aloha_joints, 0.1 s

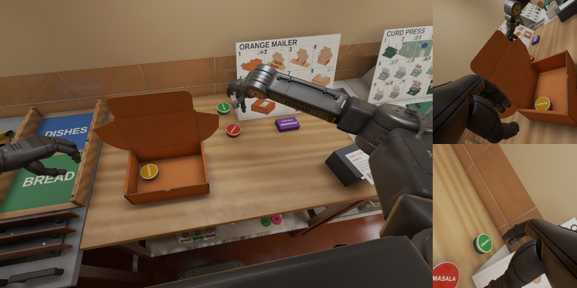R joints 66 42 -75 90 41 -55 33, 637 -177 147, 16 -12 -98, 93 35 11, 74, tips 12 -4 105, 20 82 105, 5 82 105, -8 33 55, -18 33 50. L joints 37 100 -49 130 110 -30 -30, 402 284 235, 15 -14 -98, -66 73 -21, 24, tips 13 -22 104, 17 -58 105, 4 -58 105, -11 -58 102, -23 -60 92. Torso joints 823. Base. Head -10 54. Camera 125 -12 623, 58 -10 -81, -17 -98 0
[0.647, 1.746, -0.858, 2.263, 1.928, -0.516, -0.517, 0.29, 0.013, -0.022, 0.104, 0.017, -0.058, 0.105, 0.004, -0.058, 0.105, -0.011, -0.058, 0.102, -0.023, -0.060, 0.092, 1.149, 0.728, -1.307, 1.574, 0.718, -0.956, 0.582, 0.92, 0.012, -0.004, 0.105, 0.020, 0.082, 0.105, 0.005, 0.082, 0.105, -0.008, 0.033, 0.055, -0.018, 0.033, 0.050, 0.823, 0.000, 0.000, 0.000, -0.174, 0.943]

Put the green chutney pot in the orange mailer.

[0.647, 1.747, -0.860, 2.263, 1.932, -0.515, -0.520, 0.29, 0.013, -0.021, 0.104, 0.017, -0.058, 0.105, 0.004, -0.058, 0.105, -0.011, -0.058, 0.102, -0.023, -0.060, 0.092, 1.246, 0.497, -1.314, 1.179, 0.784, -0.907, 0.477, 0.91, 0.012, -0.004, 0.105, 0.020, 0.082, 0.105, 0.005, 0.083, 0.105, -0.008, 0.034, 0.055, -0.017, 0.033, 0.049, 0.823, 0.000, 0.000, 0.000, -0.174, 0.942]
